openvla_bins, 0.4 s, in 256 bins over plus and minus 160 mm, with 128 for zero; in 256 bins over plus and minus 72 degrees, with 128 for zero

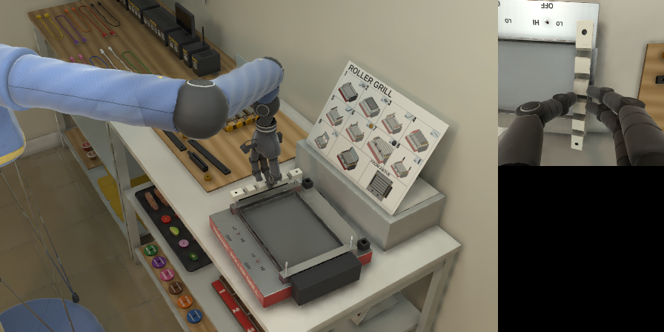R 54 40 1749, 3 80 59, -47 -52 72, 14, tips 0 -18 176, 15 18 177, -15 18 177. Base. Camera 2160, 0 -78 -63

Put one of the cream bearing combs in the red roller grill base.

125 127 129 128 128 128 0 128 128 128 128 128 128 128 128 128 128 128 128
